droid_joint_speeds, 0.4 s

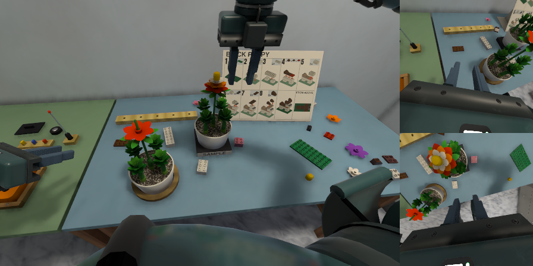R joints 124 51 -98 105 -65 102 -108, 410 -228 318, 0 0 -100, -30 -95 0, 30. L joints 116 78 -126 132 -113 29 -154, 449 204 181, 61 -51 -61, -64 -77 1, 30. Torso joints 347. Base. Head -19 45. Camera 106 -26 497, 67 -23 -71, -33 -94 0

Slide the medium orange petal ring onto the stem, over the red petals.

[0.00, 0.00, 0.00, 0.00, 0.00, 0.00, 0.00, 0.73, 0.00, 0.00, 0.00, 0.00, 0.00, 0.00, 0.00, 0.72, 0.000, -0.087, -0.166, 0.269, 0.00, 0.00]
